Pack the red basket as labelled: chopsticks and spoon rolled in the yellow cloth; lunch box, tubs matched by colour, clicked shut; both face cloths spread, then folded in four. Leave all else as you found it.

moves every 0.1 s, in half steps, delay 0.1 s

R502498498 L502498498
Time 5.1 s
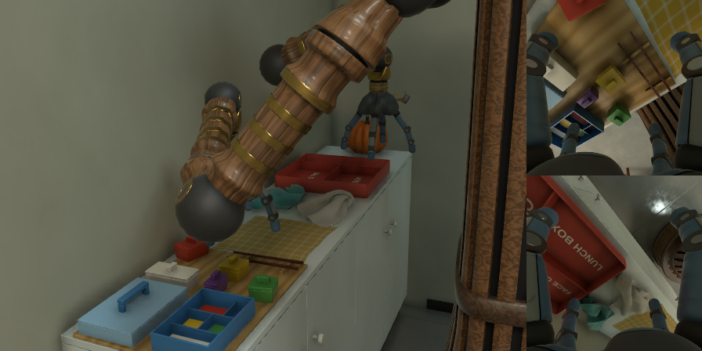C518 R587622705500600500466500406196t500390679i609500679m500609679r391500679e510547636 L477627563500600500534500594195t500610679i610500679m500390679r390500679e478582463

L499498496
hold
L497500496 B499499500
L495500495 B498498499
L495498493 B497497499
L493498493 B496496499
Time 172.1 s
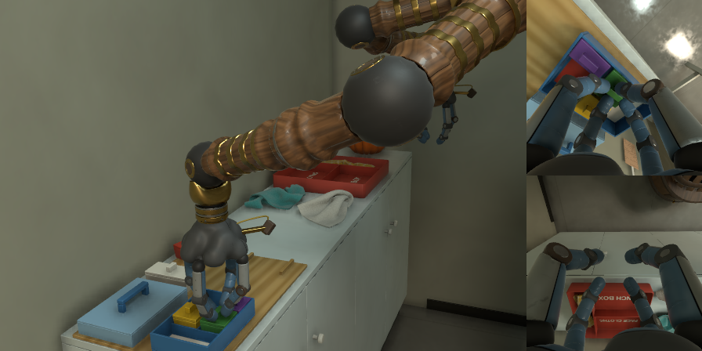C518 R631615702500600500406500466051t500465679i535500679m500535679r465500679e560524631 L474644495500600500591500458012t500516679i523500678m500484679r476501679e539535423

Lt500512500i510500500m500488499r490500500
Lt500514500i511500501m500486500r489500500
Li507500501r493500501
Li502500501r499499501
L502492502i498500500r502499500
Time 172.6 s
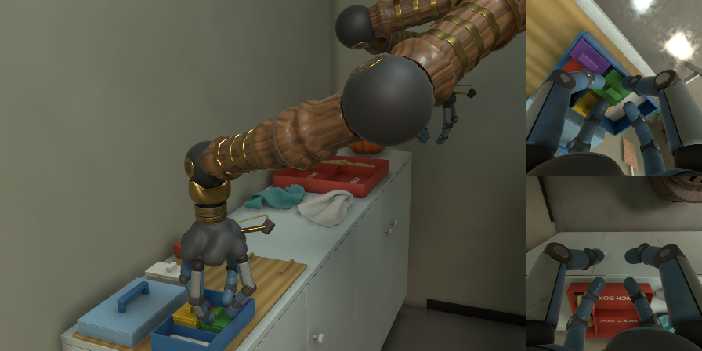C518 R631615702500600500406500466051t500465679i535500679m500535679r465500679e560524631 L474644495500600500591500459040t500530678i533500679m500470679r466500679e539535423

L502480502r504500500
L501468506
L496462515
L488468528
L477482543
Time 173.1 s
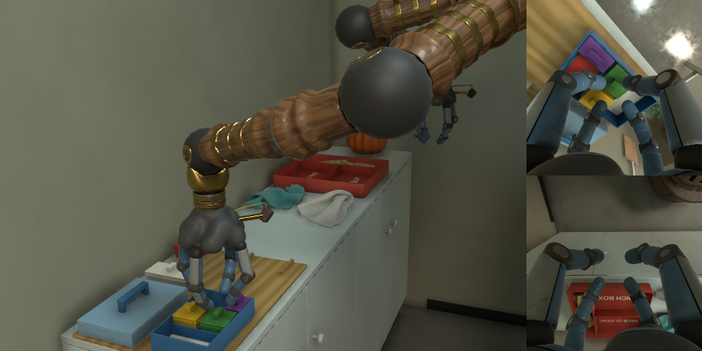C518 R631615702500600500406500466051t500465679i535500679m500535679r465500679e560524631 L472637498500600500591500459041t500530678i531500679m500470679r469500679e537532424

L471492554
L471498556e458504552
L471496554e460502552
L473496552e464504551
L473498552e467506553
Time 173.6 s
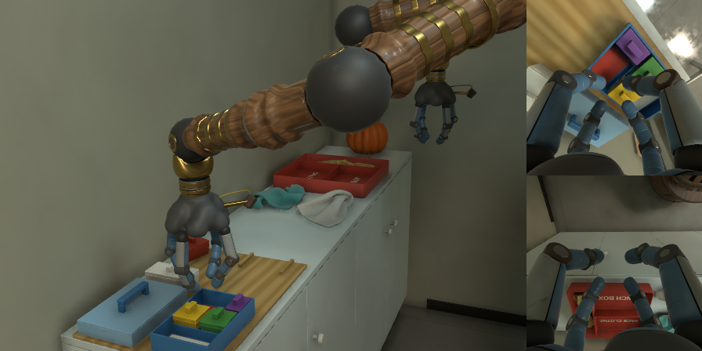C518 R631615702500600500406500466051t500465679i535500679m500535679r465500679e560524631 L464636513501600500591499459041t500530678i531500679m500470679r469500679e527533436

L473498554e467504555
L473496556e467504557
L471496556e469506558
L471498554e473506558
L473498552e474504560
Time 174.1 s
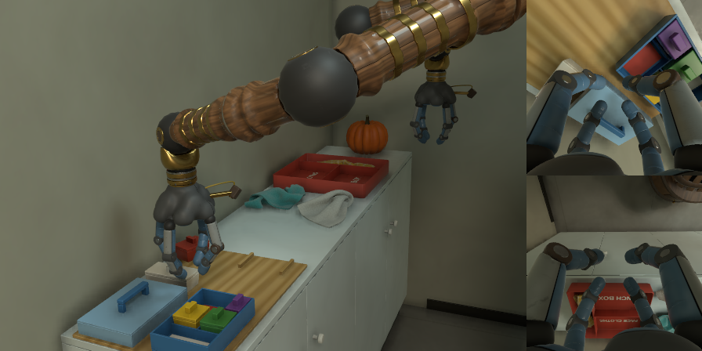C518 R631615702500600500406500466051t500465679i535500679m500535679r465500679e560524631 L455636528501600500591499459041t500530678i531500679m500470679r469500679e519534451

L473498554e476500560
L473496554
L473496554
L473498554
L473502552
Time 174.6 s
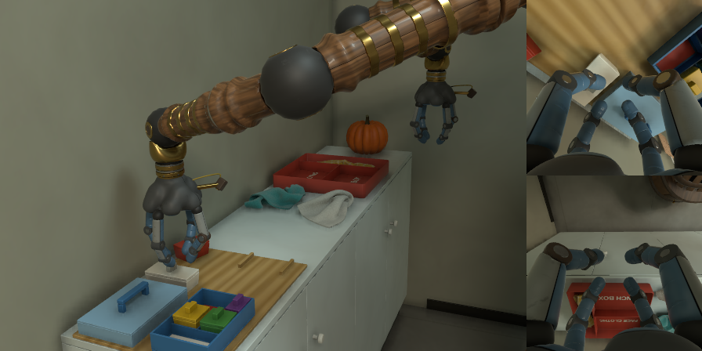C518 R631615702500600500406500466051t500465679i535500679m500535679r465500679e560524631 L447636542501600500591499459041t500530678i531500679m500470679r469500679e513534467

L474512548
L482524535
L492534517e499516540
L501534504e501514526
L502526500
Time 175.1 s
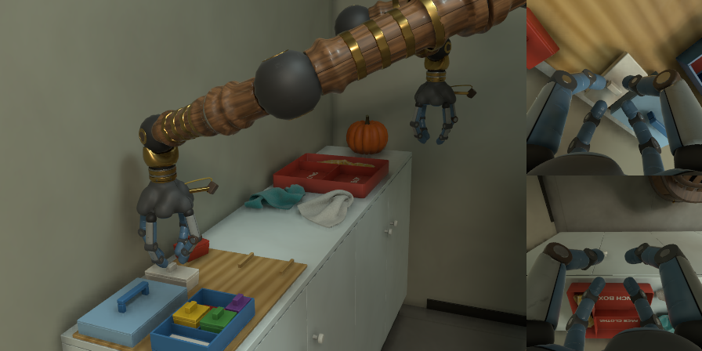C518 R631615702500600500406500466051t500465679i535500679m500535679r465500679e560524631 L443643550501600500591499459041t500530678i531500679m500470679r469500679e511538479

L502514500
L502506500
hold
hold
hold
Lt500496500i496500500m500505500r505500500
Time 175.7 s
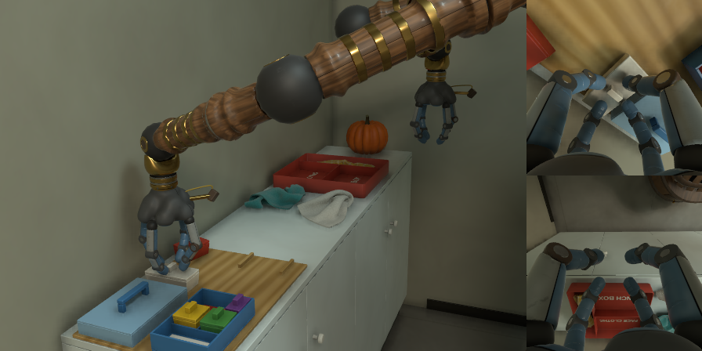C518 R631615702500600500406500466051t500465679i535500679m500535679r465500679e560524631 L443646550500600500591500459041t500530678i531500679m500470679r469500679e512539480

hold
Lt500496500i495500500m500505500r505500500
Lt500496500i495500500m500505500r505500500
Lt500496500i495500500m500505500r505500500
Lt500496500i495500500m500505500r506500500
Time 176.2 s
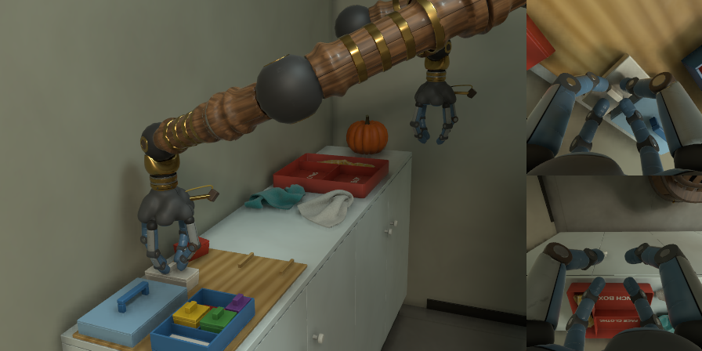C518 R631615702500600500406500466051t500465679i535500679m500535679r465500679e560524631 L443646550500600500591500459027t500524679i524500679m500477679r476500679e512539480

Lt500496501i495500500m500506500r501500500
Lt500496500i498500500m500506500r500500499
Lt500495500i500500499m500506499
Lt500494499m500506499
Lt500495500m500506500
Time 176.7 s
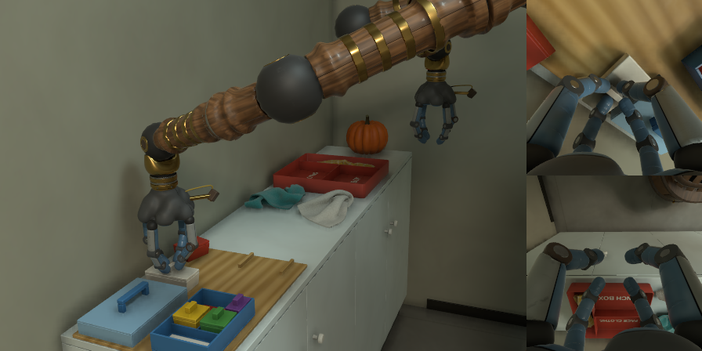C518 R631615702500600500406500466051t500465679i535500679m500535679r465500679e560524631 L443646550500600500591500459012t500517679i523500679m500485679r476500679e512539480

Lt500495500m500501500
Lt500500499m500502499r502500499
Lt500496497i493500497m500508495r508500496
Lt500492495i486500494m500516491r515500493
Lt500489494i483500491m500519489r518499491
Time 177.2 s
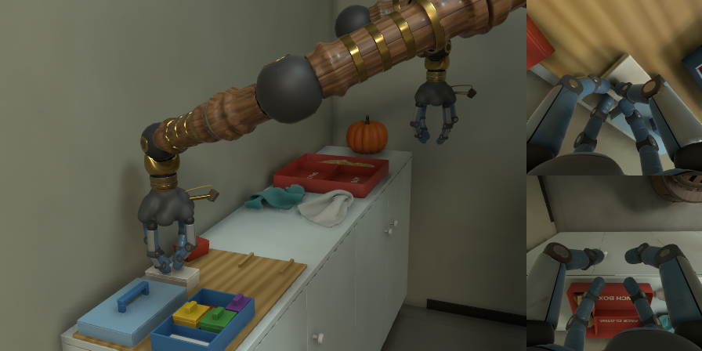C518 R631615702500600500406500466051t500465679i535500679m500535679r465500679e560524631 L443646550500600500591500459007t500514678i521500678m500487679r478501678e512539480

hold
hold
Lm500517490
Lr516499492
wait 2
L504484499
L504470499
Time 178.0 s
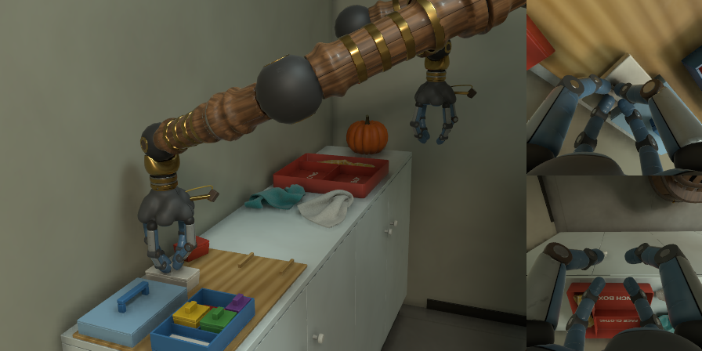C518 R631615702500600500406500466051t500465679i535500679m500535679r465500679e560524631 L443646550500600500591500459007t500514678i521501678m500488679r479501678e512539479

L502456500
L502448500
L502440500e493472491
L504440497e492468489
L508448481e497476478
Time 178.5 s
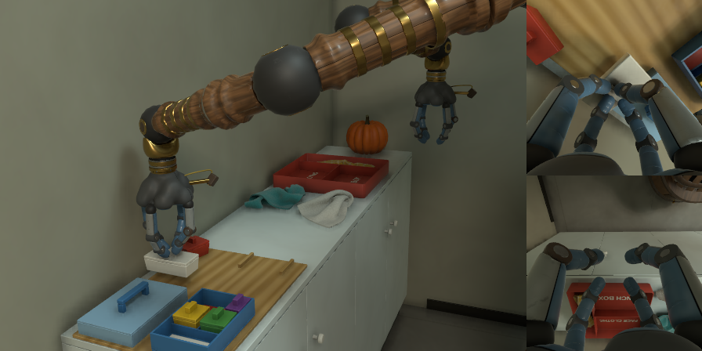C518 R631615702500600500406500466051t500465679i535500679m500535679r465500679e560524631 L443633550499600500591500458007t500514678i521501678m500488679r479501678e510532474

L513462464e504484465
L516478452e509490459
L517490443e514496454
L519498441e516504455
L519498441e518502455
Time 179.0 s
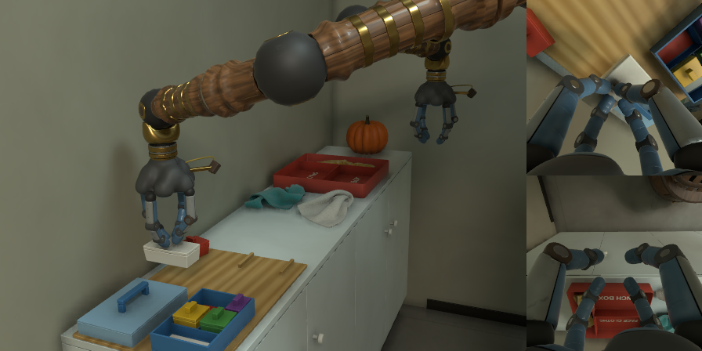C518 R631615702500600500406500466051t500465679i535500679m500535679r465500679e560524631 L446627538499600500591500459007t500514678i521501678m500488679r479500678e514529460

L521498443e518498455
L520496441e519500457
L519496441e523504457
L519496443e521500459
L519498443e521498461
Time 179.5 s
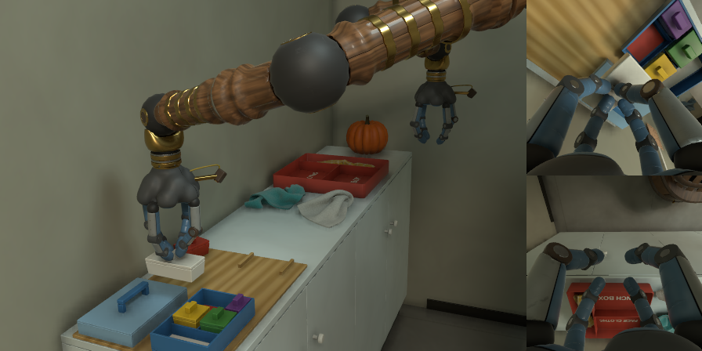C518 R631615702500600500406500466051t500465679i535500679m500535679r465500679e560524631 L450627522500600500591500459007t500514678i521501678m500488679r479500678e520529446

L519496443e521498463
L519496441500500500500e521496463
L519498441e523496463
L519496443e524498465
L519496443e524498467
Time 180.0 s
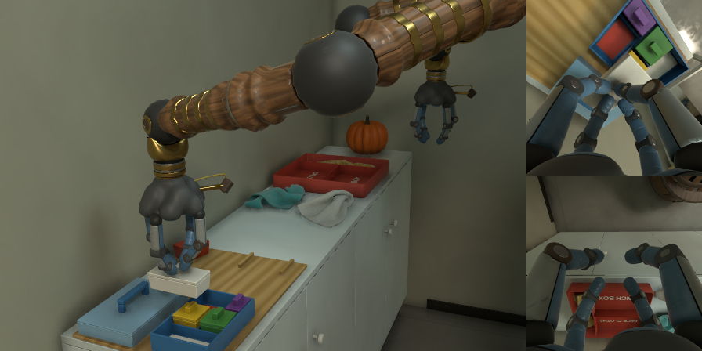C518 R631615702500600500406500466051t500465679i535500679m500535679r465500679e560524631 L455627506500600500591501458007t500514678i521501678m500488679r479500678e528528433

L519498441e526498466
L519498441e528498466
L521498443i485498492m499517490r516500492e526498468
L519498445e526498470
L515510458e518506484
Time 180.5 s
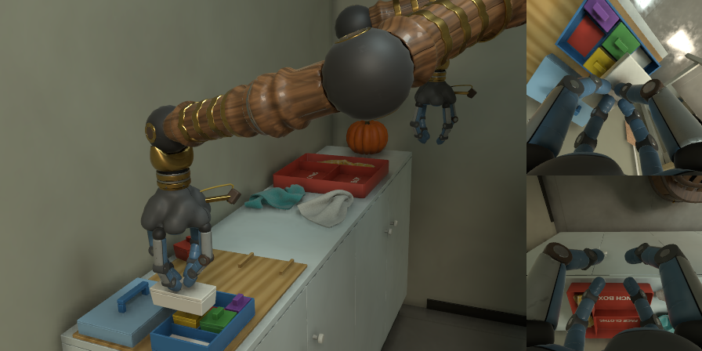C518 R631615702500600500406500466051t500465679i535500679m500535679r465500679e560524631 L459627490500600500591501458007t500514678i521500678m500487679r479501678e536527422

L511520472e509512495
L507524489e499514506
L504518497
L502508502
hold
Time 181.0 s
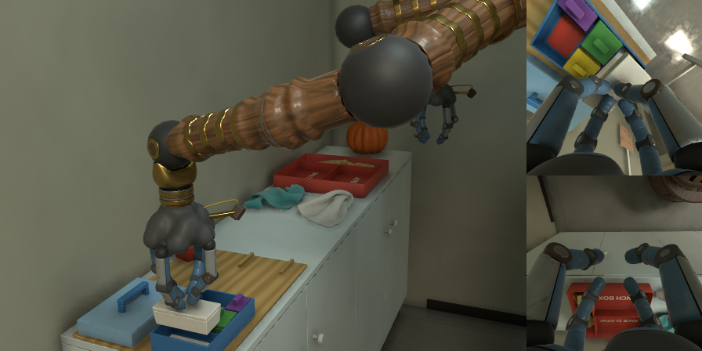C518 R631615702500600500406500466051t500465679i535500679m500535679r465500679e560524631 L461633484500600500591500458007t500514678i521500678m500487679r478501678e538529421

hold
hold
Li485500492r516499491
L502498502
L502500502500502500500
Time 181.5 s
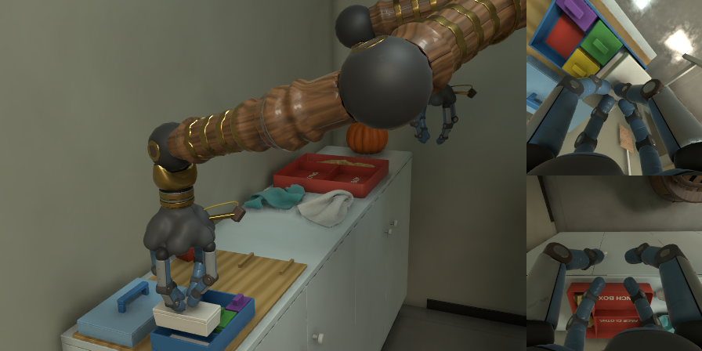C518 R631615702500600500406500466051t500465679i535500679m500535679r465500679e560524631 L461633484500600500591500459007t500514678i521500678m500487679r479501678e538529421

L502502500
L502504500500504500500
L502506502
L502506502500502500500
L502508500
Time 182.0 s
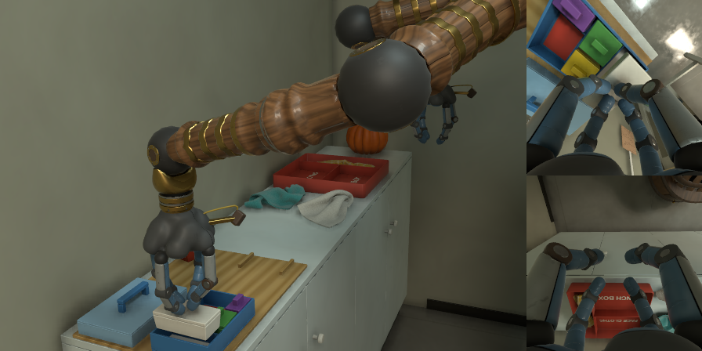C518 R631615702500600500406500466051t500465679i535500679m500535679r465500679e560524631 L461635484500600500590500456007t500514678i521500678m500487679r479501678e538531422

L502508500
L502508502
L502508502
L502508502
L502506502
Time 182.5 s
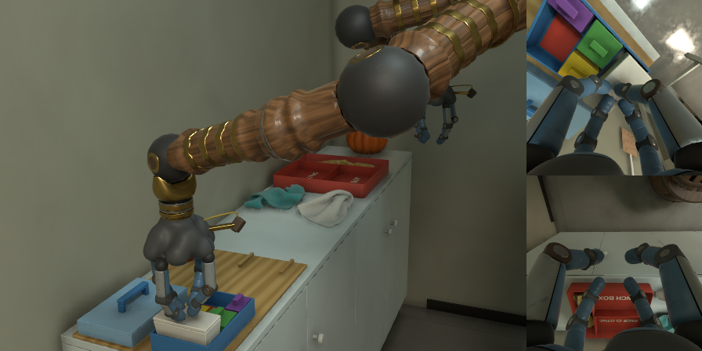C518 R631615702500600500406500466051t500465679i535500679m500535679r465500679e560524631 L460638484500600500590500456007t500514678i521500678m500487679r479501678e538533423

L502506500
L502508500
L502508502
L504508501
L504508501
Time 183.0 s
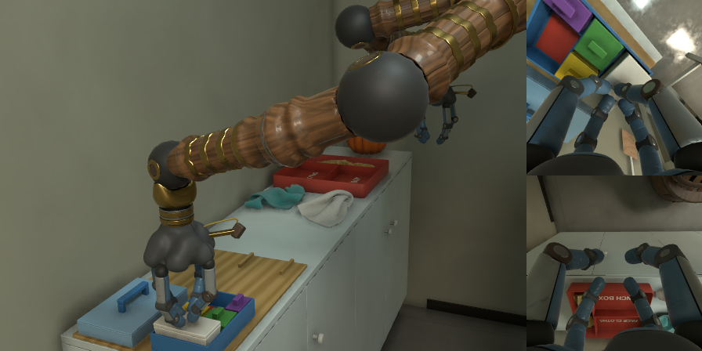C518 R631615702500600500406500466051t500465679i535500679m500535679r465500679e560524631 L460641484500600500590500456007t500514678i521500678m500487679r479501678e538534424

L504508501
L502508502
L502508500
L502506500e493500507
L502504500
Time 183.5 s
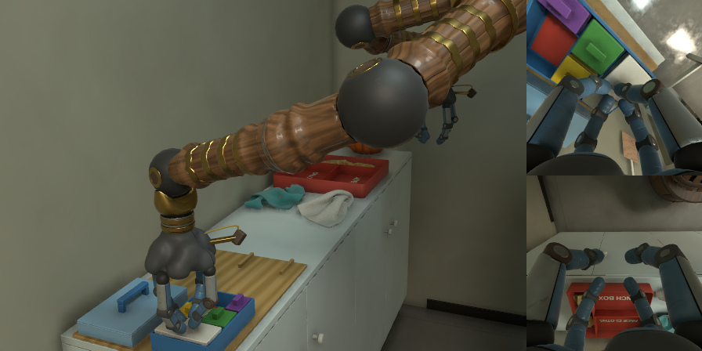C518 R631615702500600500406500466051t500465679i535500679m500535679r465500679e560524631 L461644484500600500590500456007t500514678i521500678m500487679r479501678e538536425

L502502502
L502502502
hold
L502496502
hold
hold
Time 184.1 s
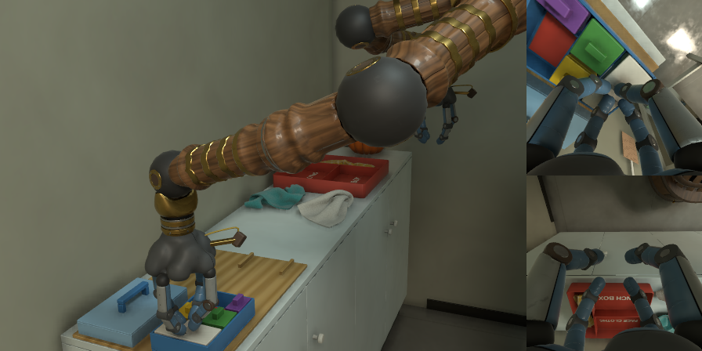C518 R631615702500600500406500466051t500465679i535500679m500535679r465500679e560524631 L460645484500600500590500456006t500514678i521500678m500488679r479501678e538536425

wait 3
Lt500493496i490500495m500511493r510499495
L502494500t500498499i498500499m500503499r502500499
Lt500501500i501500500m500499500r499500500
L502492502t500502500i501500500m500499500r499500500
L504492501i502500499m500498499r499500499
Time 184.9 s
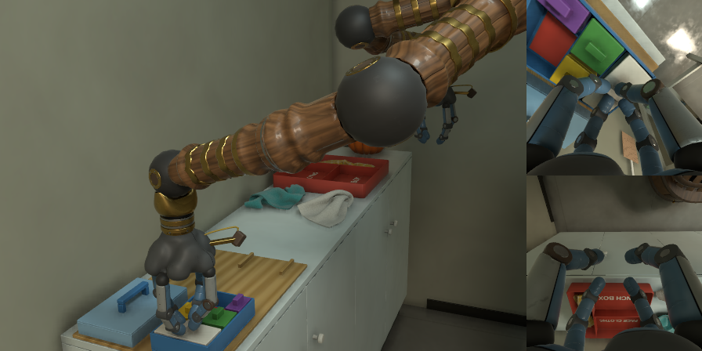C518 R631615702500600500406500466051t500465679i535500679m500535679r465500679e560524631 L460644484500600500590500456010t500515678i522500678m500486679r477501679e538535425

Lt500502499i502500499m500498499r498500499
L502496502t500509500i507500500m500491500r493500500
L502496502t500513501i510500501m500486501r490500501
Li508500501m500487501r493499501
Li503500501r498499501
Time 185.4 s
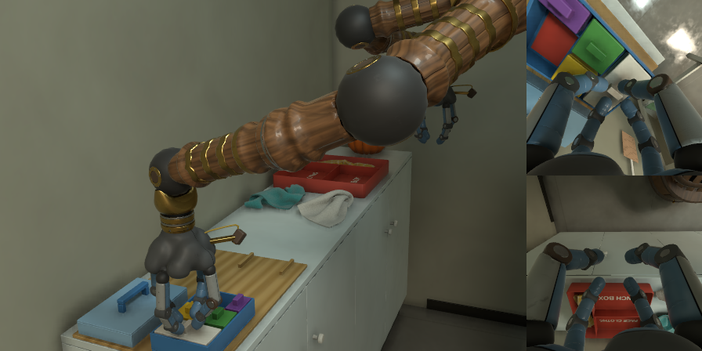C518 R631615702500600500406500466051t500465679i535500679m500535679r465500679e560524631 L460644484500600500590500456031t500526679i530500678m500476679r469501678e538535424

L502496502t500498500i498500501m500501500r503499500
L502484502i496500500m500503500r505500500
L502470502500502502500i495500500r505500500
L504460512500504502500t500498499i496500498m500504498r503500498
L503458524500506500500t500494497i492500496m500509496r508500496
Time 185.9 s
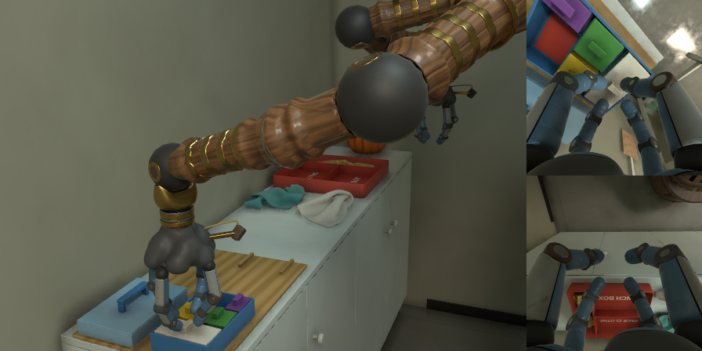C518 R631615702500600500406500466051t500465679i535500679m500535679r465500679e560524631 L460640485499600500589501455032t500526679i528500679m500474679r473500679e538533423

L502468544498510500500t500500501i499500500m500499500r501500500
L498484563498514502500e468492532
L499496571501516504500m500495502e466498537
L499498571501516504500t500501500e469502538
L501498570500514502500e469508542
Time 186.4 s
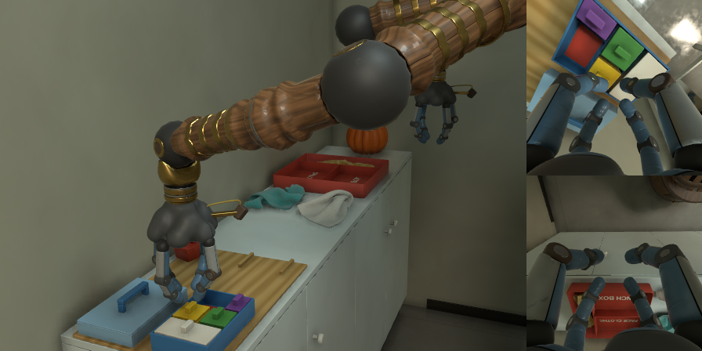C518 R631616702500600500406500466051t500465679i535500679m500535679r465500679e560524631 L460635499498600500584502445031t500525679i526500678m500474678r475500678e531531430

L501496568500514502500e471508542
L501496568501516504500e471504542
L501496570501516504500e471502544
L501496570501516504500e472504546
L499498571501516504500e472504548
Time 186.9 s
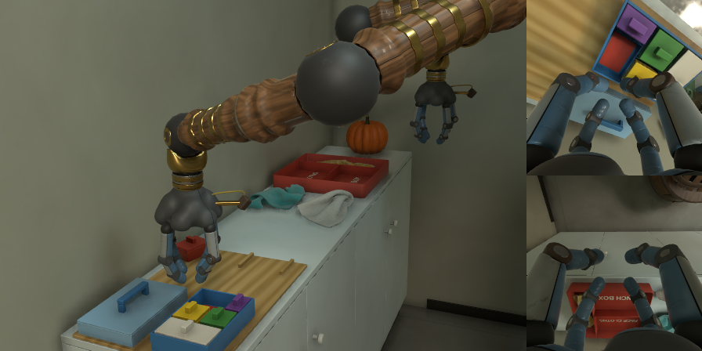C518 R631615702500600500406500466051t500465679i535500679m500535679r465500679e560524631 L459634518495600501575504434032t500526679i526500678m500474679r474500678e524532441

L499498569501514504500e474506548
L501496568501514504500e474504550
L501496568501516504500e475502552
L499496569501516504500e475502554
L501498568500516502500e477504553
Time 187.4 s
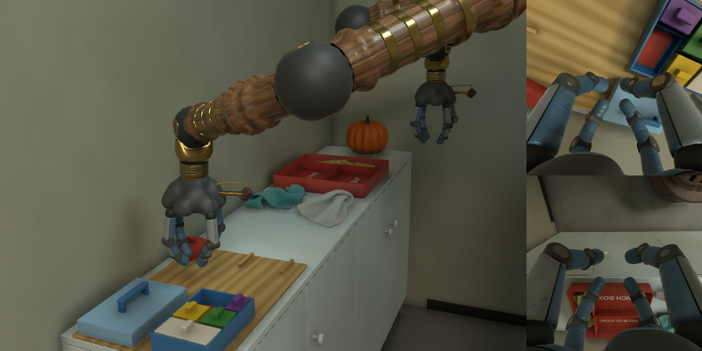C518 R631615702500600500406500466051t500465679i535500679m500535679r465500679e560524631 L458634537492600502564506423032t500526679i526500678m500474679r474500678e517532453

L501496570502516502500e479502553
L499496569503514504500
L499496569501514504500
L501498570501516504500
L499496569501516504500
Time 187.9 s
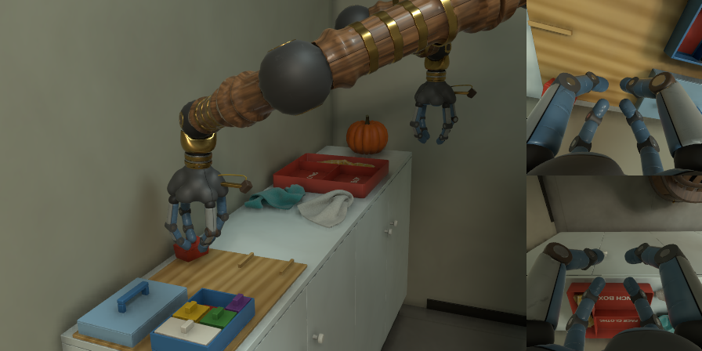C518 R631615702500600500406500466051t500465679i535500679m500535679r465500679e560524631 L458634556491600504552508415032t500526679i526500678m500474679r474500678e512533468

L499498569501514504500e484500563
L497498569501514504500e485498567
L491500568500514502500e487502572
L484502565500512502500e490504576
L478504563500510502500
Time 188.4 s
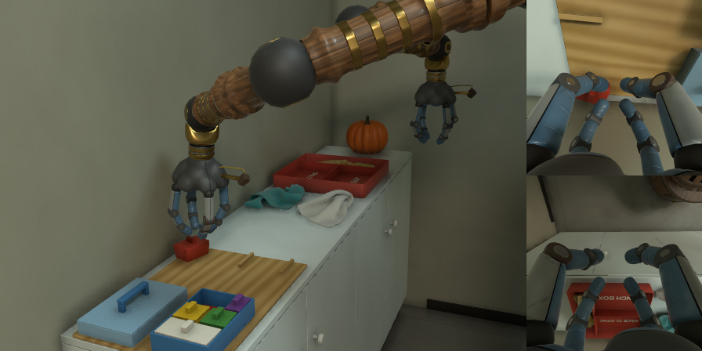C518 R631615702500600500406500466051t500465679i535500679m500535679r465500679e560524631 L456634575490599505540509409032t500526679i526500678m500474679r474500678e509532485

L478506561500508502500
L482514549500506502500
L486520534500506502500
L492524517
L499520504
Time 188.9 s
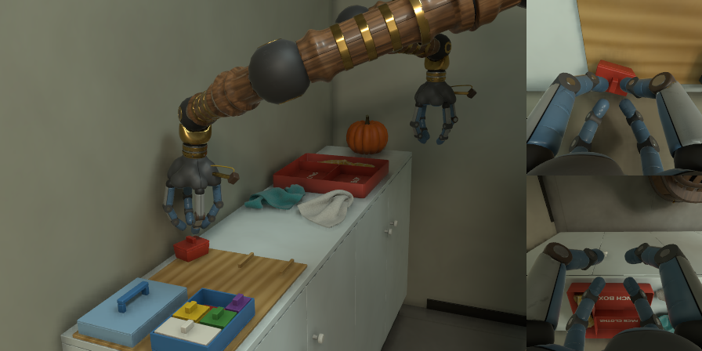C518 R631616702500600500406500466051t500465679i535500679m500535679r465500679e560524631 L450639588490599505533508406032t500526679i526500678m500474679r474500678e509535500

L500512500
hold
hold
hold
L502500498
L502504498
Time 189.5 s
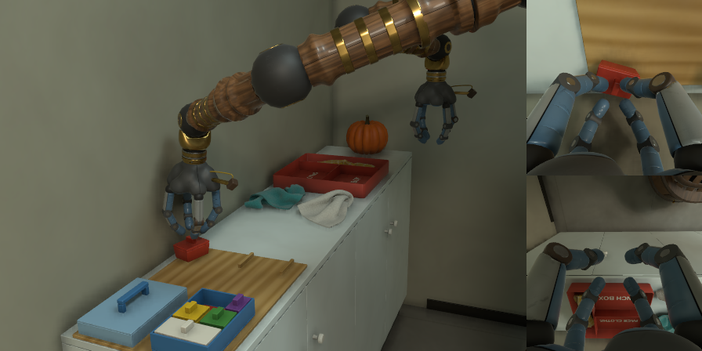C518 R631616702500600500406500466051t500465679i535500679m500535679r465500679e560524631 L450641589489599505533509406032t500526679i526500678m500474679r474500678e510536501

L500508498
L500508500
L500508500
L502508500
L500508498
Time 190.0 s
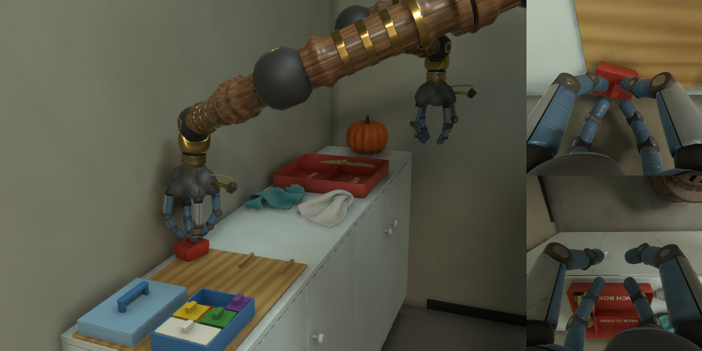C518 R631616702500600500406500466051t500465679i535500679m500535679r465500679e560524631 L449644589489599505534509406032t500526679i526500678m500474679r474500678e510538502

L500508498
L500506500
L502502500
hold
hold
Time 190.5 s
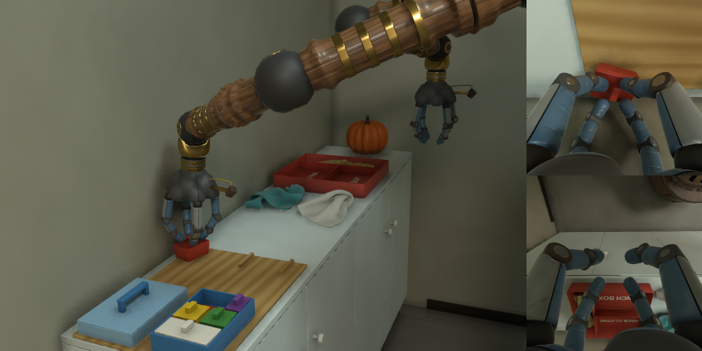C518 R631616702500600500406500466051t500465679i535500679m500535679r465500679e560524631 L449646589489599505534509406032t500525679i526500678m500474679r474500678e511539503

hold
Lt500497500i498500500m500502500r502500500
Lt500495500i496500500m500504500r504500500
Lt500495500m500504500
Lt500501500i496500500m501500500r504500500
Li496500500m500500499r504500500
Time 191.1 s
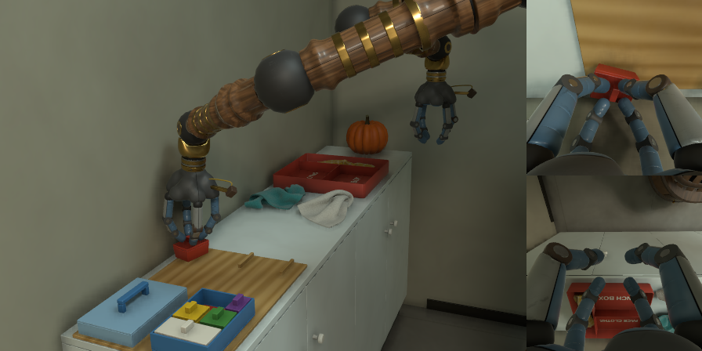C518 R631616702500600500406500466051t500465679i535500679m500535679r465500679e560524631 L449646589489599505534509406027t500522679i522500678m500475679r478500679e511539503

Lt500501499i496500500r504500500
Li496500500r505500500
Li495500500r505500500
Li495500500r505500500
Li495500500r500500499
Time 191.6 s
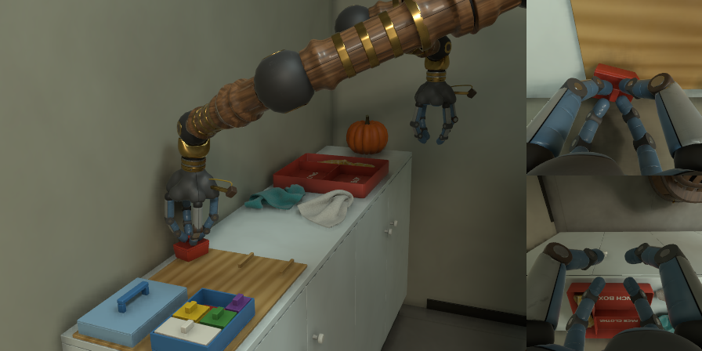C518 R631616702500600500406500466051t500465679i535500679m500535679r465500679e560524631 L449646589489599505534509406029t500524679i517500679m500475679r483500680e511539503

Lt500497499i495500497m500505498r505500497
Lt500494497i491500494m500510496r511500494
Lt500494497i491500494m500510495
hold
Lm499508496
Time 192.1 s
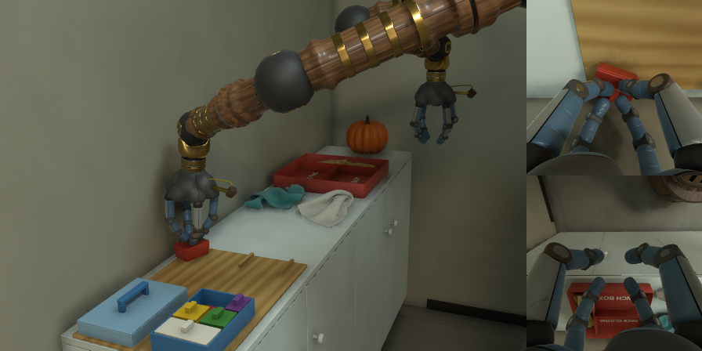C518 R631616702500600500406500466051t500465679i535500679m500535679r465500679e560524631 L449646589489599505534509406025t500522678i515500678m501477678r485500678e511539503

hold
hold
L504492499e497492510
L506488497
L505482495
L509480491
